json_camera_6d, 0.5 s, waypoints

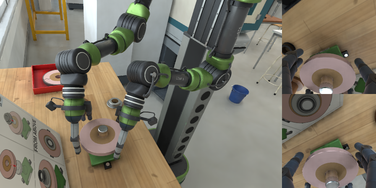R -195 127 601, -3 77 64, -3 -64 77, 116, tips 0 -67 145, 12 65 147, -12 67 146. L -64 147 607, -26 73 63, -16 61 -78, 117, tips 0 68 145, 12 -65 147, -12 -67 146. Base. Camera 577, 15 -79 -60
{"right": {"position": [-0.195, 0.127, 0.601], "rotation": [-0.999, -0.001, -0.042, -0.032, -0.638, 0.769], "gripper": 0.116, "thumb": [0.000, -0.067, 0.145], "index": [0.012, 0.065, 0.147], "middle": [-0.012, 0.067, 0.146]}, "left": {"position": [-0.064, 0.147, 0.607], "rotation": [0.951, 0.306, 0.040, -0.162, 0.607, -0.778], "gripper": 0.117, "thumb": [0.000, 0.068, 0.145], "index": [0.012, -0.065, 0.147], "middle": [-0.012, -0.067, 0.146]}, "base": [0.000, 0.000, 0.000]}

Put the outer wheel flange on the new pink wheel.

{"right": {"position": [-0.181, 0.072, 0.583], "rotation": [-0.999, -0.007, -0.035, -0.022, -0.641, 0.767], "gripper": 0.076, "thumb": [0.000, -0.045, 0.145], "index": [0.012, 0.044, 0.147], "middle": [-0.012, 0.045, 0.147]}, "left": {"position": [-0.043, 0.108, 0.567], "rotation": [0.950, 0.310, 0.029, -0.175, 0.609, -0.774], "gripper": 0.117, "thumb": [0.000, 0.068, 0.145], "index": [0.012, -0.066, 0.147], "middle": [-0.012, -0.067, 0.146]}, "base": [0.000, 0.000, 0.000]}
